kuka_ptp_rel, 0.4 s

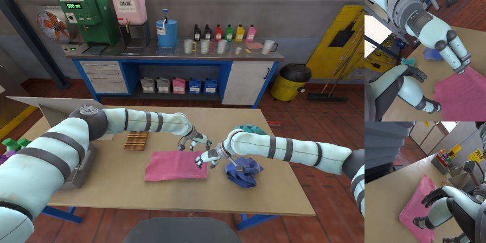R joints 50 55 -72 111 94 -49 -15, 359 -103 936, 0 1 -100, 8 100 1, 35, tips 12 16 104, 18 63 105, 3 63 105. L joints 78 21 -94 74 108 -35 -14, 448 -83 935, 0 1 -100, -13 99 1, 62, tips 13 -2 104, 18 -77 105, 3 -77 105. Torso joints 371. Base. Head 0 45. Camera 87 -1 1503, 69 0 -72, 0 -100 0

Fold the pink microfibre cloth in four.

R: PTP_REL {A1 -2.68, A2 -5.03, A3 -1.41, A4 -7.42, A5 2.80, A6 0.04, A7 -12.19}
R: GRIP(34.5)
L: PTP_REL {A1 -7.12, A2 -8.52, A3 5.62, A4 -14.47, A5 5.77, A6 -5.79, A7 -15.38}
L: GRIP(66.8)
L: SET_thumb({thumb_x 0.0, thumb_y 1.4, thumb_z 0.0})
L: SET_index({index_x 0.0, index_y -1.2, index_z 0.0})
L: SET_middle({middle_x 0.0, middle_y -1.3, middle_z 0.0})
